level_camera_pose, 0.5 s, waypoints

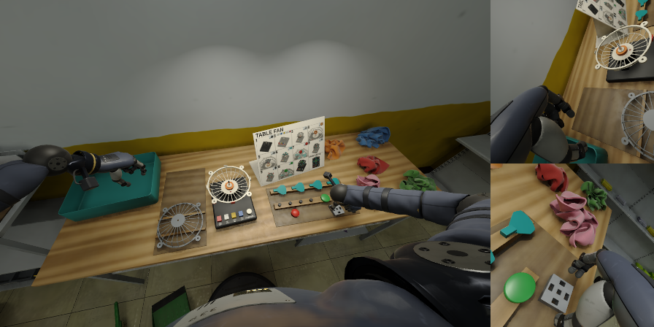R 449 727 336, 0 100 0, 97 0 25, 66, tips 15 6 124, 24 87 125, 7 88 125, -10 40 66, -21 39 59. L -392 482 331, -7 100 5, -58 0 -82, 26, tips 15 -19 124, 15 -76 125, 6 -44 74, -10 -40 66, -21 -39 60. Camera 787, 0 77 64, 100 0 0
R612682334500600500597500525066t500500500i500500500m500500500r500500500l500500500 L402621333493600505442500418026t500500500i500500500m500500500r500500500l500500500

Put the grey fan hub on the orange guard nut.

R613691335500600500597500526071t500497500i500502500m500502500r500500499
